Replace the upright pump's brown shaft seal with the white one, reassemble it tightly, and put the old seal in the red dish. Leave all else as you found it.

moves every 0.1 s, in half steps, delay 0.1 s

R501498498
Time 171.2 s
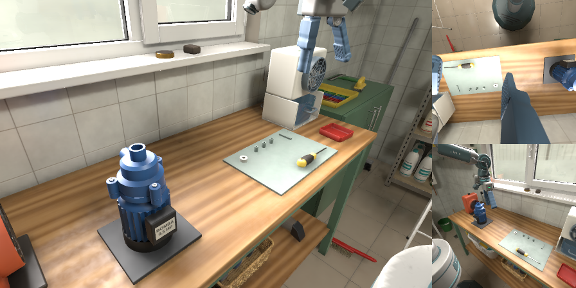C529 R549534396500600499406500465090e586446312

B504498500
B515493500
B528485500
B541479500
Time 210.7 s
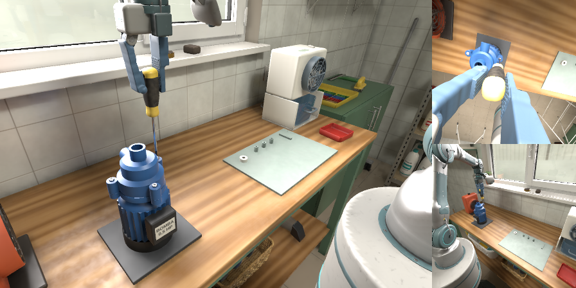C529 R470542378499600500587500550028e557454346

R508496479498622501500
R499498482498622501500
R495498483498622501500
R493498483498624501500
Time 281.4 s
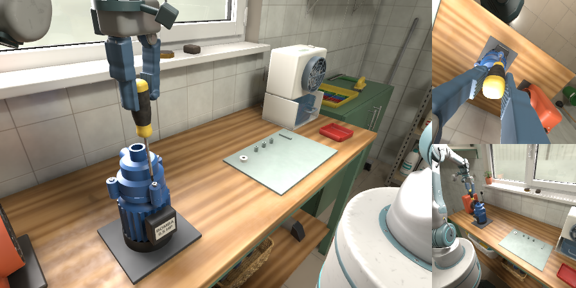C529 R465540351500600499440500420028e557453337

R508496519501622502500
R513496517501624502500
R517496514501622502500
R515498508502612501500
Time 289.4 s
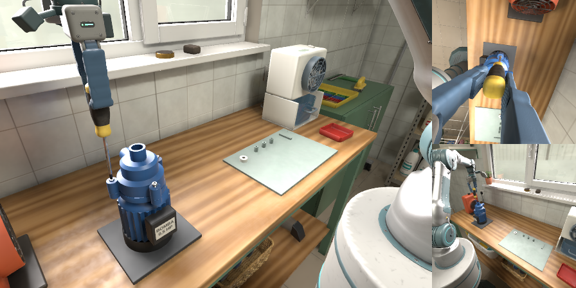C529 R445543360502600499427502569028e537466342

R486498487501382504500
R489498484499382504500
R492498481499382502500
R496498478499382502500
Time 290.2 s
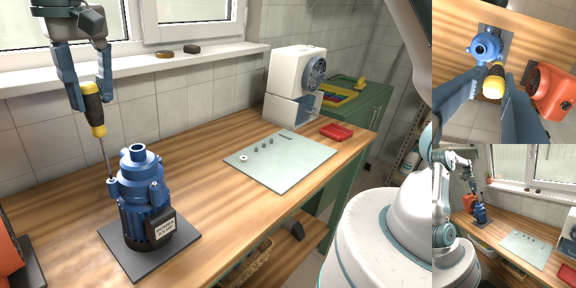C529 R443543353501600501442501418028e536466339

R518498484498384501500
R521498487498384499500
R522498491499382498500
R524498495499382496500
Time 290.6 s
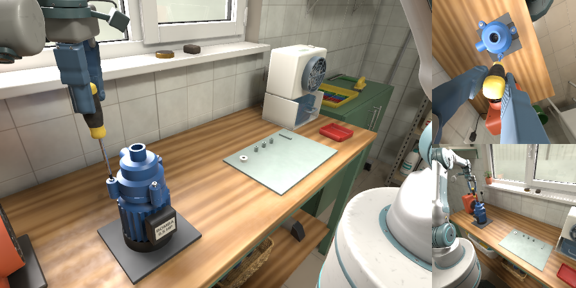C529 R446543351499600500513500401028e539463338

R523498501501382498500
R523498506501384498500
R522498510503384497500
R519498513503382497500
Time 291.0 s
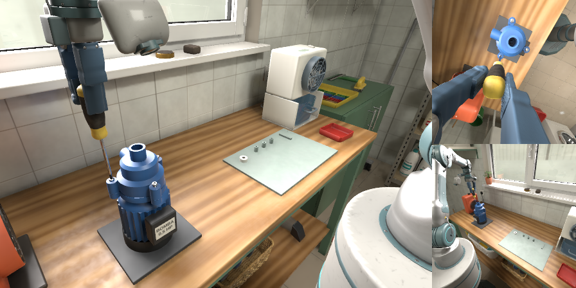C529 R450543352499600498589500454028e544460339

R515498516504382499500
R511498517504382499500
R508498519504384501500
R501498518504384501500
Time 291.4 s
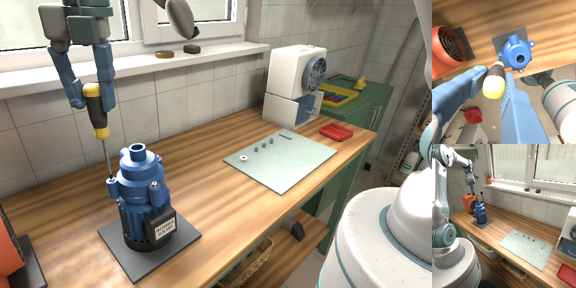C529 R452543355500600498596500527028e544460340

R498498515504382501500
R495498512504390501500
R497498505503430503500
hold
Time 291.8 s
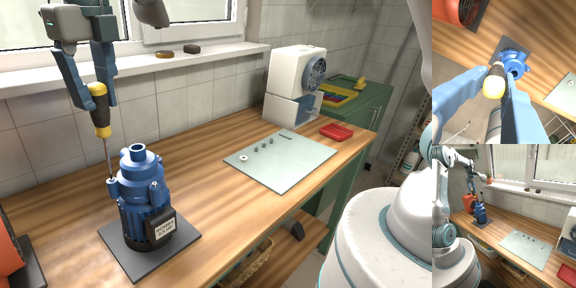C529 R451543358501600499548500588028e543461341

hold
R501498498501500502500
hold
hold
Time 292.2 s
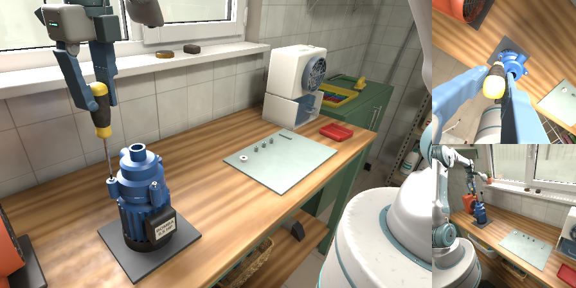C529 R451543358501600500544500590028e543461341

R503492497501510502500
R505486494501526502500
R507486488501564502500
R511490480501600502500
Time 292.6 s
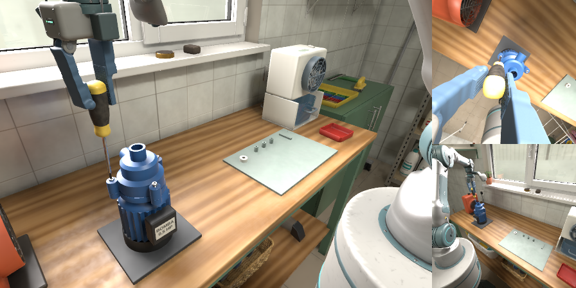C529 R451542357500600500563500578028e544460340

R507496475498618501500
R501496475498620501500
R494498479498622501500
R491496482498624501500
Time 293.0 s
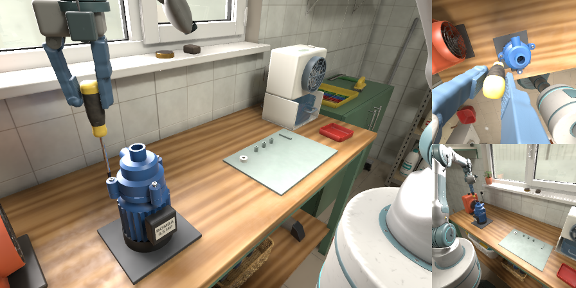C529 R451541353500600500600500502028e544460339

R488498487498624501500
R485496490498624501500
R482496495498622501500
R481496499499622502500
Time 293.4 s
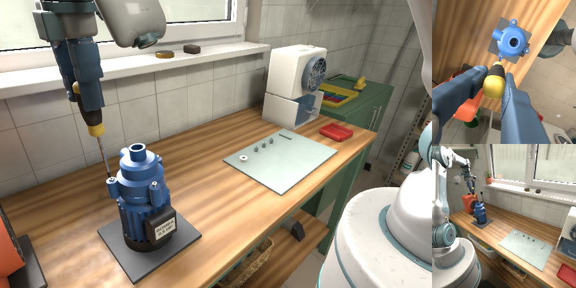C529 R447541351501600500564500423028e541462338

R482498503499624502500
R486496508499624502500
R489496512501622502500
R490498515501622502500
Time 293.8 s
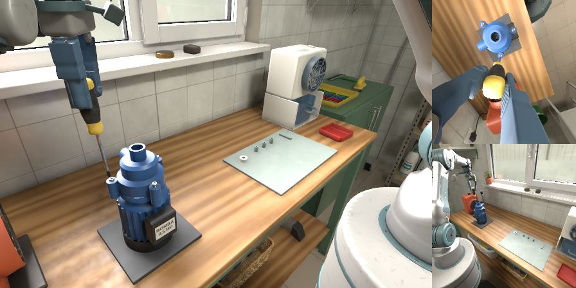C529 R444541352501600500491500400028e538465339

R494496516501624502500
R499498519499624502500
R504496520501624502500
R508496521501622502500
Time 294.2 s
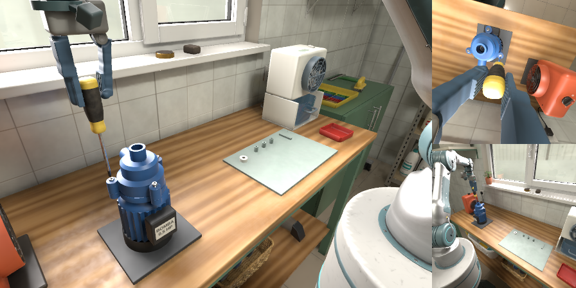C529 R442541356500600499417500445028e536466341

R513496517501622502500
R517496514501620502500
R517498508502612501500
R515500502502596499500
